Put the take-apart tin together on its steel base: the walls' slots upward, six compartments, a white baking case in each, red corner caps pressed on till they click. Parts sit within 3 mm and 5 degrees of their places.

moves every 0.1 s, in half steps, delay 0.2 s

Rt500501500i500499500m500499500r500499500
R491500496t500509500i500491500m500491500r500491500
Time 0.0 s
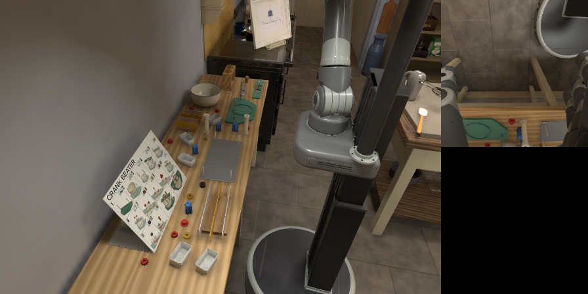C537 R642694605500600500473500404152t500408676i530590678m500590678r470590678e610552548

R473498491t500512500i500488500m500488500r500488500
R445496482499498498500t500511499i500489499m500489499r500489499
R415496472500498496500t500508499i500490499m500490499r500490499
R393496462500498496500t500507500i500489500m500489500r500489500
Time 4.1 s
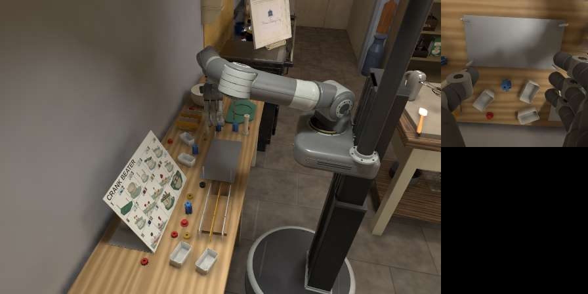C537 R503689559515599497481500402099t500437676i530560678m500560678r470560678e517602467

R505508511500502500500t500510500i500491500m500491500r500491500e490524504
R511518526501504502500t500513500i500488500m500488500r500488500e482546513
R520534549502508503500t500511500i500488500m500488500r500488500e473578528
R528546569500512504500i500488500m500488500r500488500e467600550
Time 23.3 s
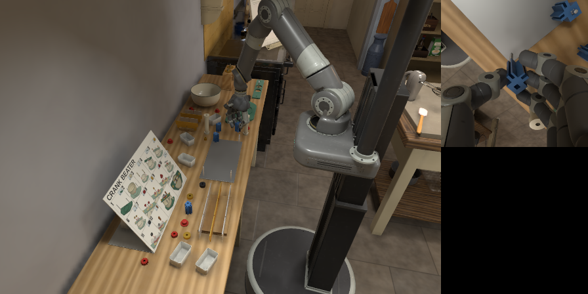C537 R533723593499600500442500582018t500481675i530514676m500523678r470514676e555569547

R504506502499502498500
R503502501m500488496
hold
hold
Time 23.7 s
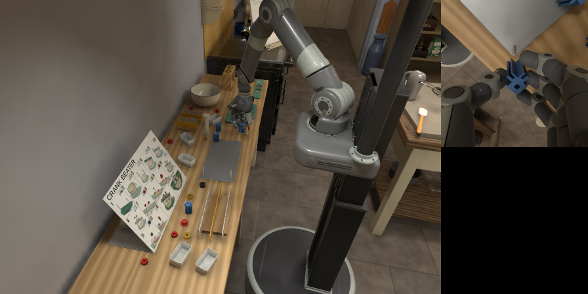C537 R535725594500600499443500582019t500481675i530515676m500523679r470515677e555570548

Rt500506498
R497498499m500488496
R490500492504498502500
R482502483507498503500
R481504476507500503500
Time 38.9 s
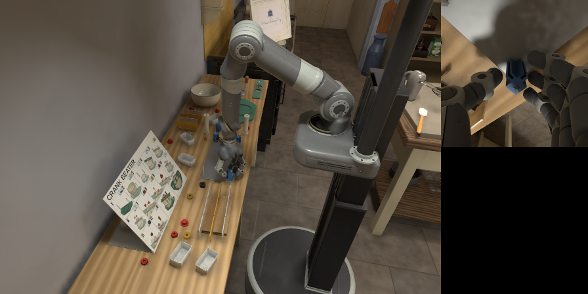C537 R517742519503600501582497557035t500471676i530526678m500529679r470526678e525579490

Rm500499500
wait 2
R500482500t500499500i500501500m500501500r500502500
R500460500
R500426500r500501500
R499402503i500501500
R498402520500508500500
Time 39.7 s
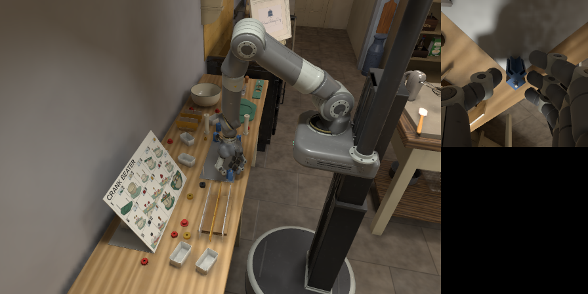C537 R517736519503600501582497557035t500470676i530528678m500528679r470528678e530572484

R495420545499516498500
R489454582499528498500
R484482613500540500500
R482496628500548500500
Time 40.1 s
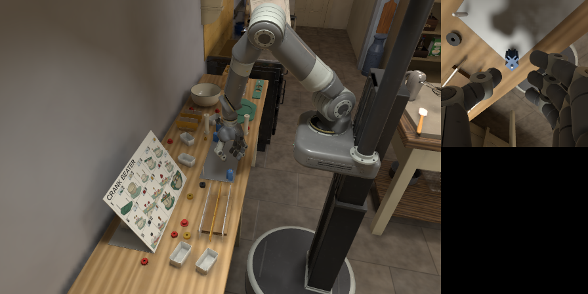C537 R516716526502600501587498550036t500470676i530529678m500529679r470529678e538564481

R481500631500548500500
R483500630501548502500
R483500630501548502500
R483500630501546502500
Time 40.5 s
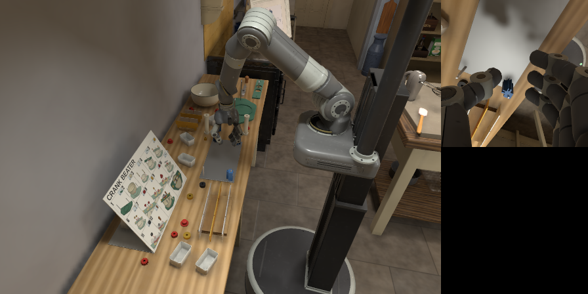C537 R512716554503600499599497516036t500470676i530529678m500529679r470529678e529573494

R483500630501546502500
R482500628501548502500
R484500627501548502500
R484502627504546502500
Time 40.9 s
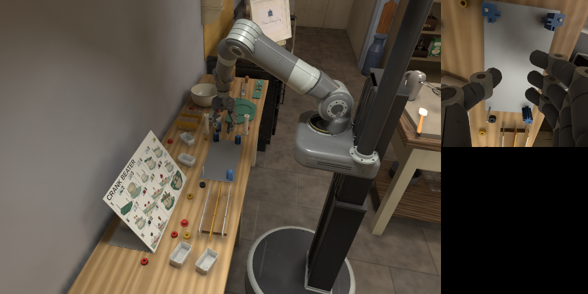C537 R508715583502600498598498480036t500470676i530529678m500529679r470529678e522587510

R484502627504546502500
R483510618502544503500
R486524604502538503500
R491554569504524502500
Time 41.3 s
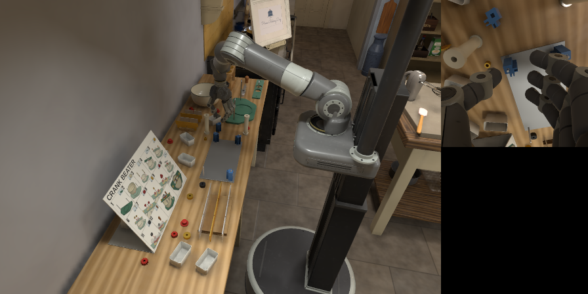C537 R505716611501600499584498446036t500470676i530529678m500529679r470529678e521602528

R493576535504512502500
R495570510
R498548501501500502500
R499524498
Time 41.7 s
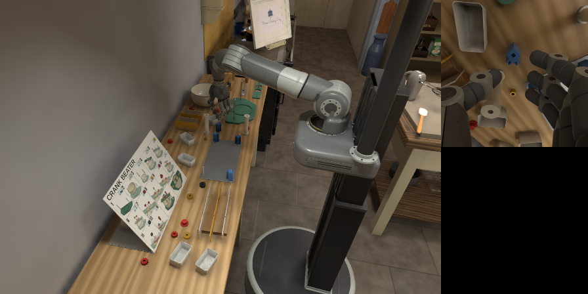C537 R503729624501600499574499433036t500470676i530529678m500529679r470529678e521617538

R499506498
hold
hold
R500512500
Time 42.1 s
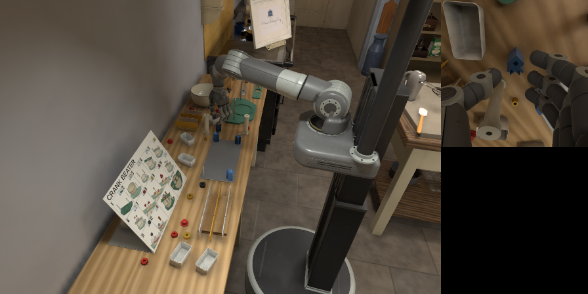C537 R503733624500600499574499433036t500470676i530529678m500529679r470529678e521618539

R502526499
R502538499
R500540500
R502536499
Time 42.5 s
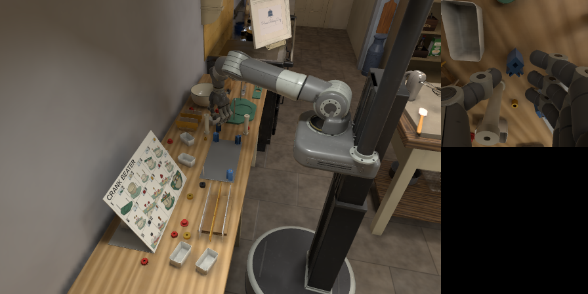C537 R503737624500600499574499433036t500470676i530529678m500529679r470529678e521621539

R500528500
R499514498
hold
hold
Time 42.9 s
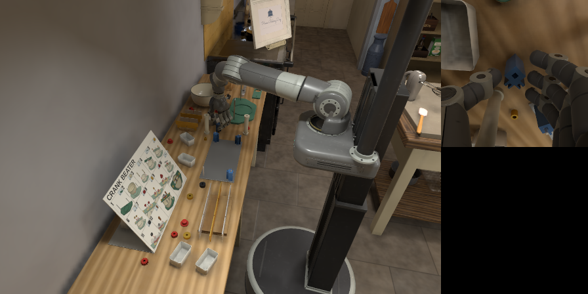C537 R503744624500600499574499433036t500470676i530529678m500529679r470529678e522626541

Rt500505500i500496500m500495500r500496500
Rt500511500i500489500m500489500r500489500
Rt500506498i500497499m500496499r500497499
Rt500503500i500498500m500497499r500498500
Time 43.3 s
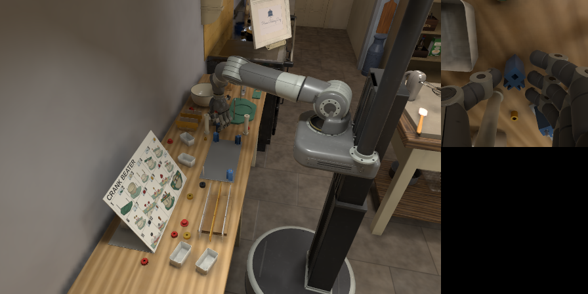C537 R503744623500600499574500433032t500471676i530527678m500527679r470527678e522625540

Rt500502500i500499500m500498499r500499500
Rt500509498i500494499m500493499r500495499
Rt500515495i500491498m500490498r500491498
Rt500516493i500491497m500489497r500491497
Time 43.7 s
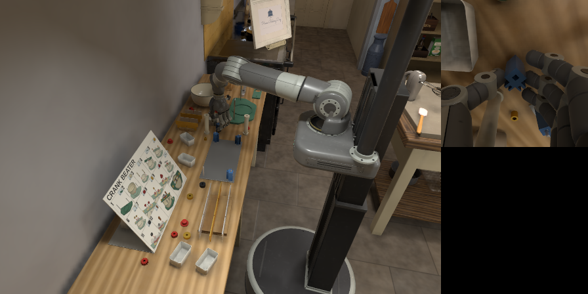C537 R503744623500600499574500433022t500476676i530522678m500522678r470522678e522625540

Rt500515494i500493498m500487496r500493498
Rt500512496m500485495
Rt500510497
Rt500509497m500483495
